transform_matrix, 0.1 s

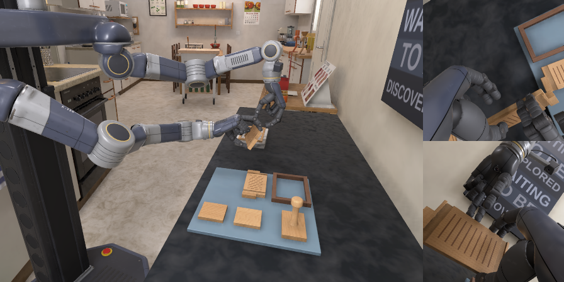R 519 361 131, 78 30 -55, 47 29 83, 62, tips 15 8 124, 24 85 126, 7 85 125, -10 43 56, -22 42 51. L 537 421 176, -47 -28 -84, -78 -30 54, 35, tips 15 -22 124, 23 -72 125, 6 -72 125, -10 -40 66, -22 -39 60. Camera 751 -496 477, -38 84 -39, 91 42 2
right matrix: -0.408 0.473 0.781 0.519 0.909 0.287 0.301 0.361 -0.082 0.833 -0.547 0.131; gripper: 0.062; thumb: 0.015 0.008 0.124; index: 0.024 0.085 0.126; middle: 0.007 0.085 0.125; ring: -0.010 0.043 0.056; little: -0.022 0.042 0.051
left matrix: 0.406 -0.784 -0.469 0.537 -0.911 -0.304 -0.280 0.421 0.077 0.541 -0.838 0.176; gripper: 0.035; thumb: 0.015 -0.022 0.124; index: 0.023 -0.072 0.125; middle: 0.006 -0.072 0.125; ring: -0.010 -0.040 0.066; little: -0.022 -0.039 0.060

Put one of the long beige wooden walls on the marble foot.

right matrix: -0.408 0.474 0.781 0.519 0.909 0.286 0.302 0.361 -0.081 0.833 -0.547 0.131; gripper: 0.047; thumb: 0.018 0.046 0.117; index: 0.023 0.066 0.124; middle: 0.006 0.066 0.121; ring: -0.010 0.044 0.056
left matrix: 0.390 -0.789 -0.475 0.533 -0.917 -0.285 -0.279 0.419 0.085 0.545 -0.834 0.167; gripper: 0.030; thumb: 0.015 -0.026 0.124; index: 0.023 -0.068 0.125; middle: 0.006 -0.068 0.125; little: -0.021 -0.039 0.060
